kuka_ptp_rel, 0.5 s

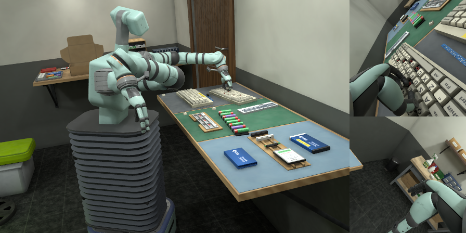R joints 102 24 82 111 -30 -114 -18, 380 -590 1052, 0 0 -100, 60 -80 0, 81, tips 13 -10 103, 18 89 104, 3 90 105. L joints 32 82 -20 83 131 -73 -31, 520 449 847, 0 0 -100, -66 75 0, 9, tips 15 -24 90, 15 -54 92, 6 -37 62. Torso joints 172. Base. Camera 745 -1460 1413, -27 90 -35, 96 25 -9

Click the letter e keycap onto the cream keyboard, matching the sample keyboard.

L: PTP_REL {A1 0.90, A2 -0.90, A3 -0.01, A4 -1.62, A5 1.81, A6 -3.08, A7 -2.56}
L: GRIP(1.4)
L: SET_thumb({thumb_x -0.1, thumb_y -5.5, thumb_z -0.1})
L: SET_index({index_x 1.5, index_y 6.1, index_z 0.2})
L: SET_middle({middle_x 0.0, middle_y 0.2, middle_z 1.2})
